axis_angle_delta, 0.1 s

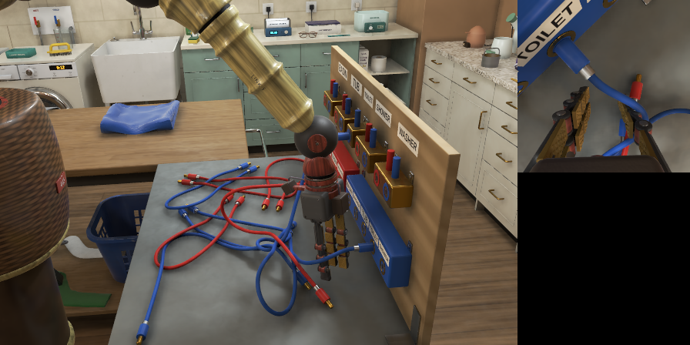R 785 -199 55, 11 -10 -99, -64 -77 1, 42. Base. Camera 593 -995 664, 5 90 -44, 100 -8 -4

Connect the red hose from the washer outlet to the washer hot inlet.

position: 0.0 0.0 0.0; rotation: -0.58 0.66 0.48 0.6; gripper: 4.2
